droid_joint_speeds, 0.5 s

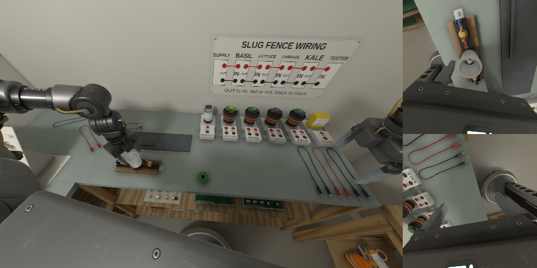R joints 137 49 -127 124 -75 25 -116, 428 -354 271, 0 0 -100, -100 -7 0, 110. L joints 109 65 -122 132 -74 -4 47, 364 402 102, 0 1 -100, 95 -30 0, 66. Torso joints 773. Base. Camera 126 19 617, 64 16 -75, 24 -97 0

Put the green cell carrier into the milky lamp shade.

[0.00, 0.00, 0.00, -0.01, 0.00, 0.00, -0.01, 0.00, 0.05, -0.44, 0.18, -0.05, -0.01, 0.23, 0.40, 0.67, 0.000, 0.000, 0.000, 0.000]
